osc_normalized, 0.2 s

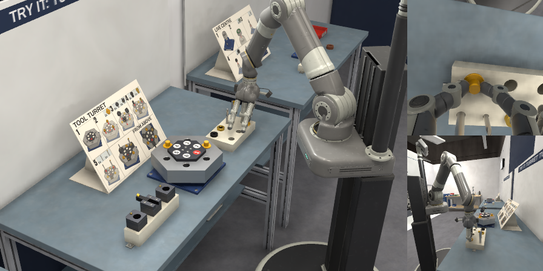R 286 -435 864, 4 6 -100, 51 86 7, 14, tips 0 -21 175, 30 117 163, 0 16 178, -30 116 164. Base. Camera 699 1713 2133, -9 -84 -53, -99 10 1

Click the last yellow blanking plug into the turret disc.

[0.000, -0.001, 0.065, 0.000, 0.000, 0.000, 1.00, 0.000, 0.006, 0.002, 0.000, -0.028, 0.019, 0.000, 0.000, 0.000, 0.000, -0.029, 0.020, 0.000, 0.000, 0.000]
